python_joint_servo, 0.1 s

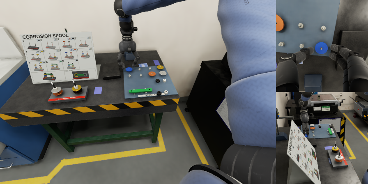R joints 120 31 -129 88 -67 26 67, 869 -264 61, 0 1 -100, 23 97 1, 51, tips 0 -38 176, 15 36 178, -15 36 178. Torso joints 510. Base. Camera 133 -37 530, 67 -27 -69, -38 -93 0
arm.servo_j([2.092, 0.535, -2.257, 1.542, -1.174, 0.452, 1.178])
arm.gripper.move(0.051)
arm.move_thumb(0.000, -0.038, 0.176)
arm.move_index(0.015, 0.036, 0.178)
arm.move_middle(-0.015, 0.036, 0.178)
torso.move(0.510)
base.move(0.000, 0.000, 0.000)

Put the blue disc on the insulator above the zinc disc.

arm.servo_j([2.090, 0.537, -2.259, 1.542, -1.172, 0.442, 1.176])
base.move(0.000, 0.000, -0.001)
